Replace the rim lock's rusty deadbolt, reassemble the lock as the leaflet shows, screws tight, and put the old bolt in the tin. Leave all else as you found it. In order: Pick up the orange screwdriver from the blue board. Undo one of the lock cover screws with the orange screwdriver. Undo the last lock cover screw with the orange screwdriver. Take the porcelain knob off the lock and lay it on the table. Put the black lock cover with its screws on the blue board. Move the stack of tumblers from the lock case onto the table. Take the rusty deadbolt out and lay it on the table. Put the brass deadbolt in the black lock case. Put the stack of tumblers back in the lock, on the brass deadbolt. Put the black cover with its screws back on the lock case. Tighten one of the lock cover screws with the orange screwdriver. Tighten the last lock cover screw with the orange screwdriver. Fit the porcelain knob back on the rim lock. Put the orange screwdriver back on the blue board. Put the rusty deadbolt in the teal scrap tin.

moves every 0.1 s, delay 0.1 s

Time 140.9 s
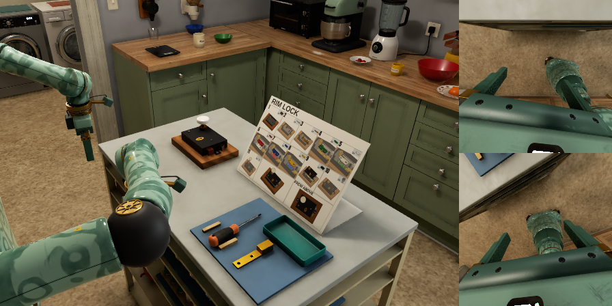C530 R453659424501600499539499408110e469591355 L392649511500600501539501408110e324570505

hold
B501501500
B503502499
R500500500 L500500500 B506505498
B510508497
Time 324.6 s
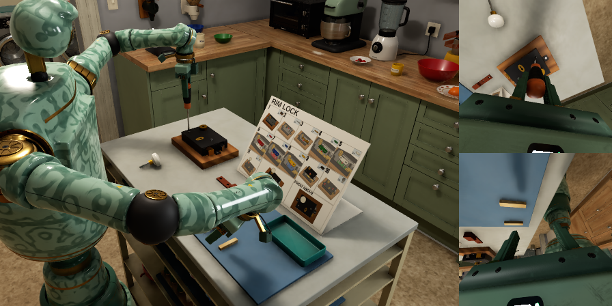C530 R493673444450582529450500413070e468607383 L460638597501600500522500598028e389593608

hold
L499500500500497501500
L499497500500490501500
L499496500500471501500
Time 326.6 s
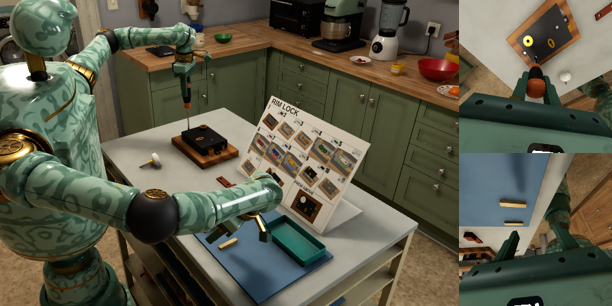C530 R493673444450582529450500413070e468607383 L460638597500600500497500400028e389590607

L499499499501444500500
L499499499500443501500
L500499499500444501500e500498500
L500500500500444500500
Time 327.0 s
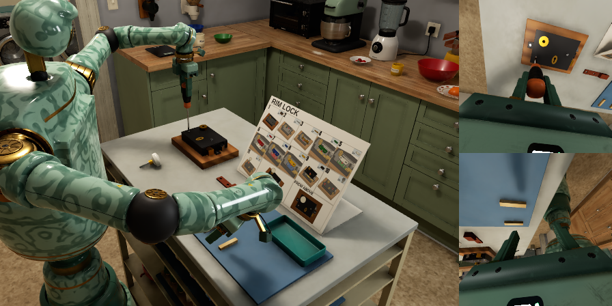C530 R493673444450582529450500413070e468607383 L460638597500600500574500433028e389589607

L500500500500448500500
L500502500500468500500
L499504500501488500500
L499503500
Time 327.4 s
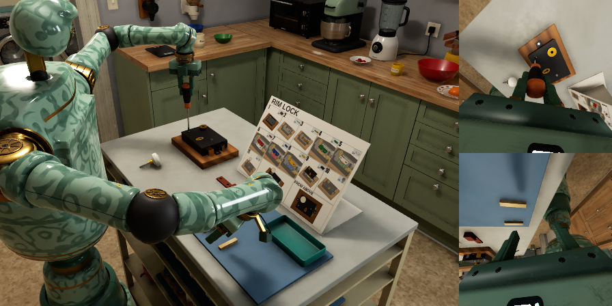C530 R493673444450582529450500413070e468606383 L460638597500600499599500487028e388589607

hold
hold
L500503501500518500500
L499503501500536500500
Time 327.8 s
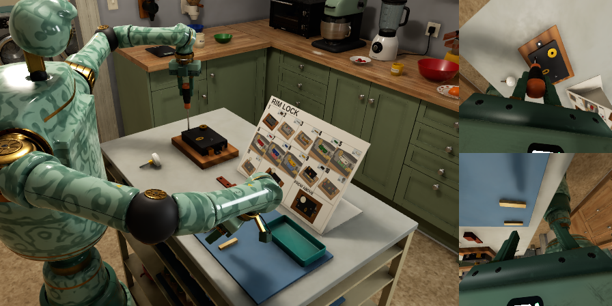C530 R493673444450582529450500413070e468607383 L460638597500600500599500484028e389589607

L499503501500542500500
L499503501500542500500
L499503501500543500500
L499503500500542500500
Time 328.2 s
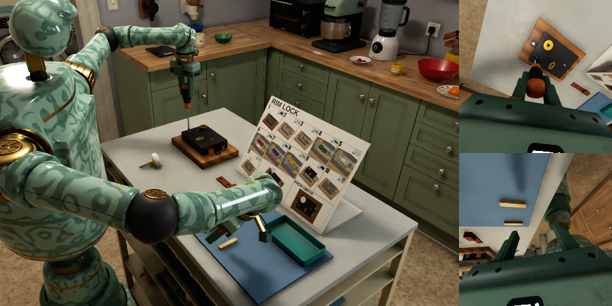C530 R493673444450582529450500413070e468607383 L460638597500600500572500430028e388590607

L499503500500542500500
L499503501500542500500
L499503501500543500500e500506501
L500503501500543500500
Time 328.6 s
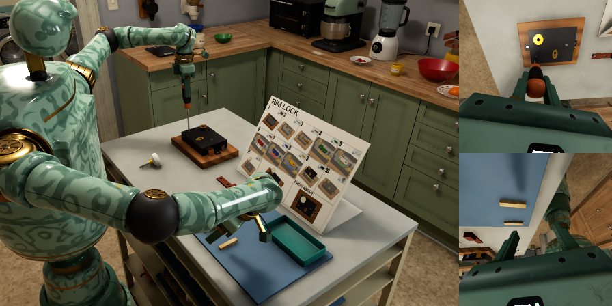C530 R493673444450582529450500413070e468607383 L460638597500600500517500401028e389591608

L500503501500542500500
L499503500500542500500
L499503500500543499500
L499503501500543500500
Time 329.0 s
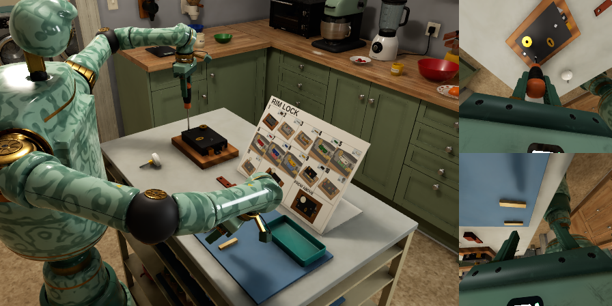C530 R493673444450582529450500413070e468607383 L460638597500600500455500411028e389591608

L500503501500543500500
L500503500500543500500
L500503500500542500500
L500503500500542500500
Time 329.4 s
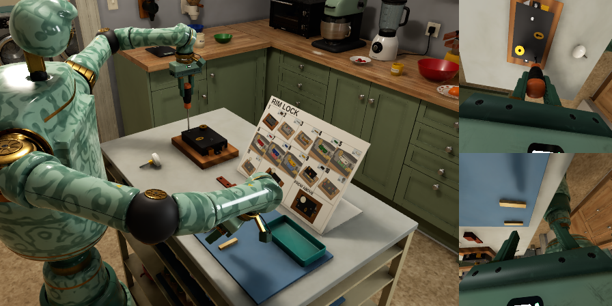C530 R493673444450582529450500413070e468607383 L460638597500600500411500455028e389591608

L499503500500543500500
L499503500500543500500
L499503500500542500500e501505501
L499503500500542500500
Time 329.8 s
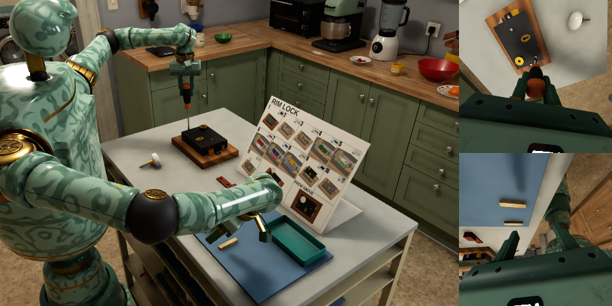C530 R493673444450582529450500413070e468607383 L460638597500600500401500516028e389592608

L499503500499543500500
L499503500499544500500
L499503500500544500500
L499503499500542500500
